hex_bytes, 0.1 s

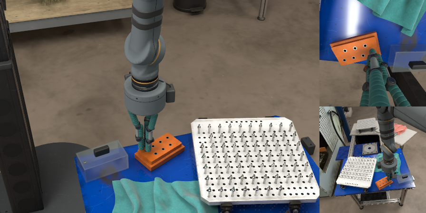R -31 847 904, -1 100 1, -33 0 -94, 7. Base. Camera 900, 0 62 78, 100 -1 0

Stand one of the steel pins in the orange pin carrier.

8008008008078097FFDD9800800800
